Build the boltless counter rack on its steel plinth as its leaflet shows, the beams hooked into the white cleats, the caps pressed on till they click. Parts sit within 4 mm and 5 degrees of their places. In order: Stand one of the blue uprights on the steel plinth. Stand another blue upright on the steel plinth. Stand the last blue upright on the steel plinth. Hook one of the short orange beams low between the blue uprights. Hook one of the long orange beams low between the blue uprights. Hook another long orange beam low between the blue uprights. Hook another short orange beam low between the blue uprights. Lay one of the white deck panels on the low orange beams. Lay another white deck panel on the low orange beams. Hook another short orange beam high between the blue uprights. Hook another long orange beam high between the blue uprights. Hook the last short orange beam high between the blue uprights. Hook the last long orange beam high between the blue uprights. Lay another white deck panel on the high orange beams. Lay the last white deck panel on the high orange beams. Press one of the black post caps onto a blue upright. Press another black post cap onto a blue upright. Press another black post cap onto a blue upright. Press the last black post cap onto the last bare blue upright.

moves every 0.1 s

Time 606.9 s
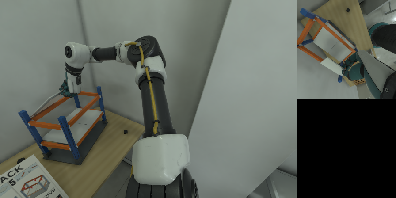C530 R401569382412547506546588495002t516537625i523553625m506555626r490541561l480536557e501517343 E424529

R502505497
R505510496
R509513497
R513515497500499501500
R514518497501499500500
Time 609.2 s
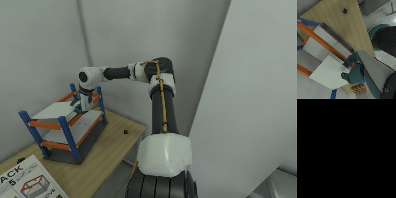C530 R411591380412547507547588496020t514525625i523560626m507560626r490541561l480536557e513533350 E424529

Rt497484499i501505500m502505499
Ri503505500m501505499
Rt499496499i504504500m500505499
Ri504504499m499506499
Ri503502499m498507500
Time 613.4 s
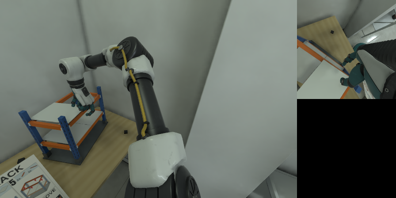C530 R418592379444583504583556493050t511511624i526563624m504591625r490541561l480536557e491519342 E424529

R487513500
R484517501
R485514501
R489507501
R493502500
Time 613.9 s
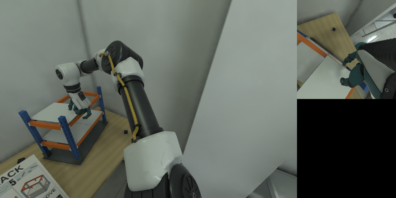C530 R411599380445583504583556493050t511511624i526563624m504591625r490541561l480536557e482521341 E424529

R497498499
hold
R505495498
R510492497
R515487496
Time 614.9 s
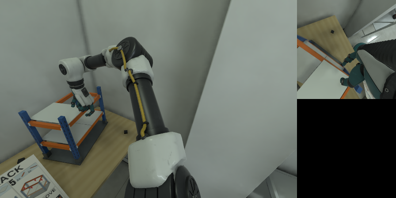C530 R417592379444583504582556493050t511511624i526563624m504591625r490541561l480536557e490519342 E424529

R502496499
hold
hold
R501498498
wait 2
R500492500500503501500t504513501i498499501m502488500r500499505l499503502
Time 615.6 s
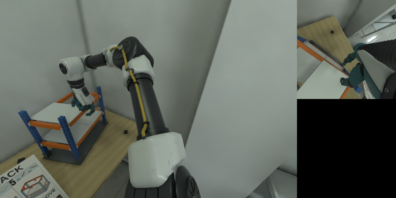C530 R418592379444583504583556493050t511511624i526563624m504591625r490541561l480536557e491519342 E424529

R499485502499506503500
R497477504499510505500t504512501m501488500
R497473504498512506500t501512500m500488500
R497472504498513506500t501504500m500488500
R498474503497511505500t500505500m500487500
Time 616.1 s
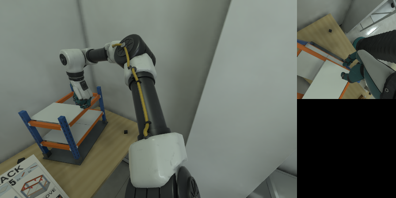C530 R416582381440579511576561479023t515529625i524562625m506571626r491540566l479539560e493517342 E424529

R499479502498509504500t500504499i500498500m500499499
R499483501498506504500t501518495i499492498m500495497r500501498l500501498
R500490500499504502500t500505499i500498500m500497499r499500500l500501500
R501495500t501512496i499495498m500490498r500500498l500500499
Rt499492502i500505501m500498501r500500501l500500501
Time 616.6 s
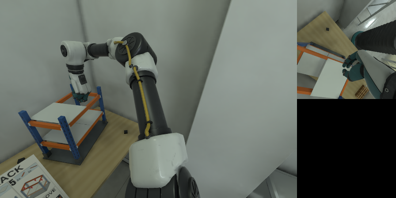C530 R415576383438577515571564470005t515540622i523557624m506562624r490540565l478539559e493516341 E424529

Rm500499501r500500501
R501498498m500502502
hold
hold
B502502503
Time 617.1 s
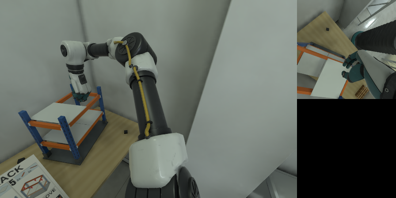C530 R416576383438577515571564470014t514532624i523561625m506562625r490540566l478539559e493516341 E424529

B508508513
B517517527
B526527541
B533536554
B539543565
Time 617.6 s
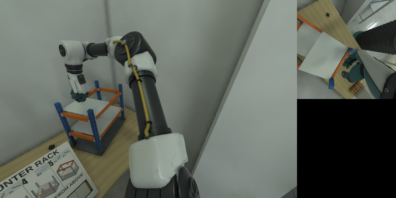C530 R415576382437576515571564470014t514532624i523561625m506562625r490540566l478539559e497515341 E424529

B543547571
B545550575
B545551575
B543549573
B540545568
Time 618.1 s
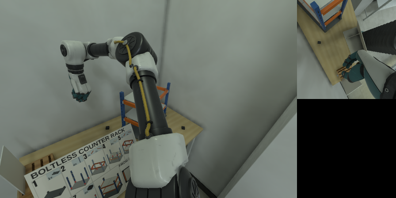C530 R416576382438577515571564470014t514532624i523561625m506562625r490540566l478539559e500516343 E424529

B535538559
B529531547
R504498501500500501500 B521522534
B511512519
hold
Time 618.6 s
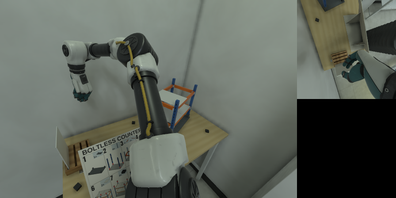C530 R417576384438577516571564470014t514532624i523561625m506562625r490540566l478539559e497516343 E424529

hold
hold
hold
hold
hold
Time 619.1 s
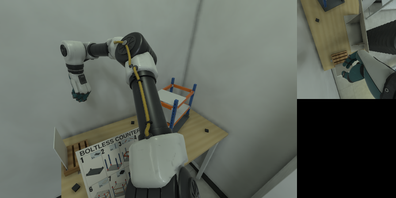C530 R415576383437576515571564470014t514532624i523561625m506562625r490540566l478539559e493516341 E424529

hold
hold
hold
hold
hold
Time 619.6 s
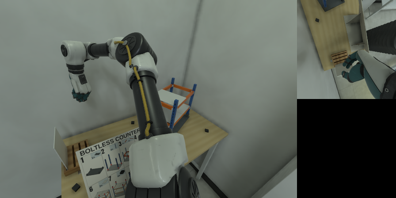C530 R415576383437576515571564470014t514532624i523561625m506562625r490540566l478539559e493516341 E424529

R500500498
R500505498e499509502
R501513499e499517502
R501522499e499525503
R501527499e500528504
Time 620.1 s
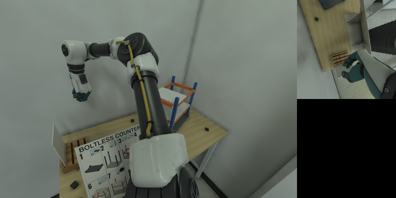C530 R417577383437576515571564470014t514532624i523561625m506562625r490540566l478539559e495515341 E424529

R500528499500500500500e500528504
R501525498e499527504
R501521498e499526503
R501520498e500526503
R501521498e499527504
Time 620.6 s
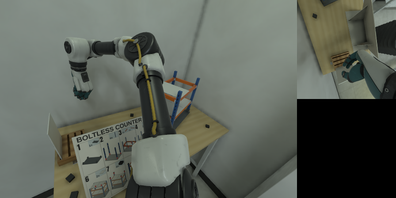C531 R422578381438577515571564470014t514532624i523561625m506562625r490540566l478539559e501515342 E424529

R501520499500500499500e499527503
R501521499e500527504
R501521499e501528504
R501520498e502528505
R502519498500500501500e503529505
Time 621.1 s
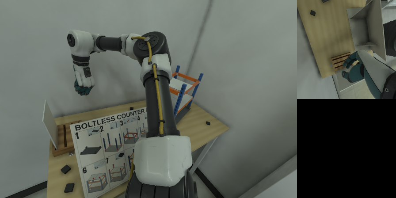C531 R429576380438577515571563470014t514532624i523561625m506562625r490540566l478539559e508515342 E424529

R502516498e503528504
R502510498e503524503
R502502498
hold
hold
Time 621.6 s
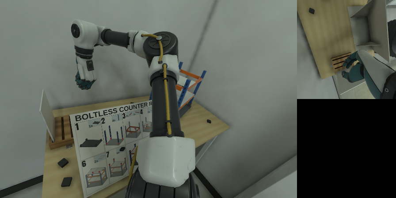C532 R434572379437576515571564470014t514532624i523561625m506562625r490540566l478539559e515516342 E424529

R501499498501500500500
hold
R500500499
R499499499499502500500
R498499498498506501500
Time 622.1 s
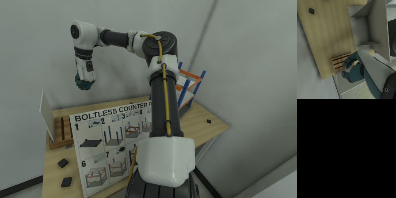C532 R434572379438576516570564468014t514532624i523561625m506562625r490540566l478539559e514516342 E424529

R496498496498512502500
R494498494497516503500
R492497494496519503500
R492498494495520503500
R492498493495520503500
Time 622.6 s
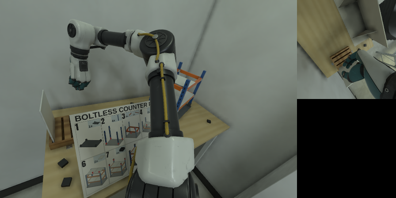C532 R430572378441575529555564446014t514532624i523561625m506562625r490540566l478539559e512515341 E424529

R492498493495520503500
R492498492494520502500
R492498492494520502500
R492498492494520502500
R493498492494520502500
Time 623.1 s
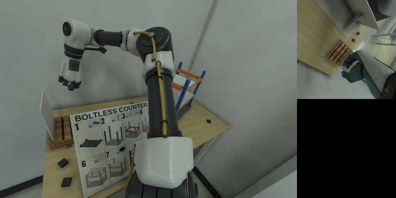C532 R426572375450577540531559426014t514532624i523561625m506562625r490540566l478539559e510514340 E424529

R493499492493520502500
R493498491493520502500
R493498491493519501500
R493498491492519501500
R493498491492519501500
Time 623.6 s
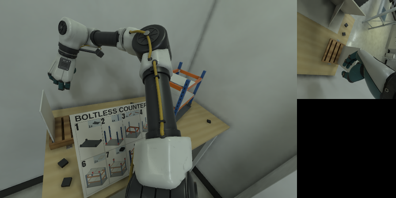C532 R423572372462581545507551414014t514532624i523561625m506562625r490540566l478539559e507513339 E424529

R493498491492520501500
R493498490492520501500
R492498490492519501500
R492498489491519501500
R492498490491519500500
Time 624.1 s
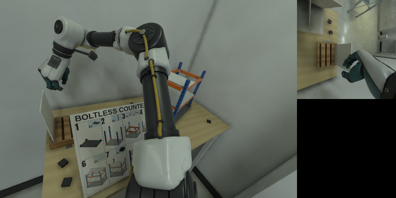C532 R419572367477587543474537411014t514532624i523561625m506562625r490540566l478539559e505513339 E424529

R493498490491519500500
R492498490491519500500
R492498489491519500500
R492498489491519500500
R492497489490518500500
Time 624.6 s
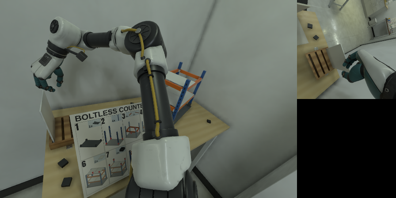C532 R416572363490594534447524419014t514532624i523561625m506562625r490540566l478539559e503512338 E424529

R491497490490518499500
R491497490490518499500
R491497489490518499500
R491497489489518500500
R491497489489519499500
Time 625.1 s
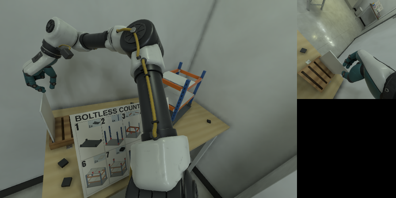C532 R411572358500598518425512435014t514532624i523561625m506562625r490540566l478539559e500512337 E424529

R491497490490518499500
R491496491491516499500
R493496492492513499500
R495497494493510499500
R497498495496507500500
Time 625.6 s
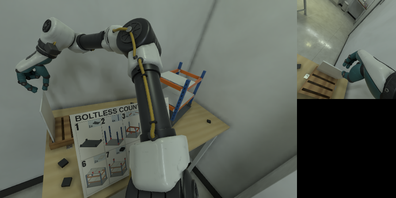C532 R408571354505600504412506453014t514532624i523561625m506562625r490540566l478539559e498512336 E424529

R499498497498504500500
hold
hold
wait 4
R502507499500499501500
R503516499500498501500
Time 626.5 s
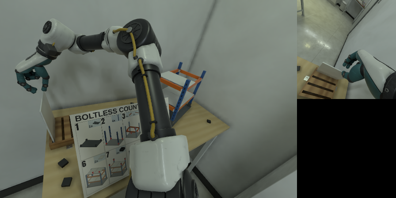C532 R407573354504600503411505454014t514532624i523561625m506562625r490540566l478539559e498512337 E424529

R503521499499498501500
R502519499
R502515499
R502513498
R501510499
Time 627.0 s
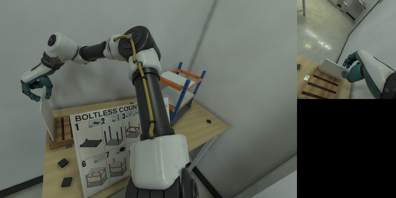C532 R408582354503600502412504453014t514532624i523561625m506562625r490540566l478539559e499516339 E424529

R501509499
R501506499
R501503498
hold
hold
hold
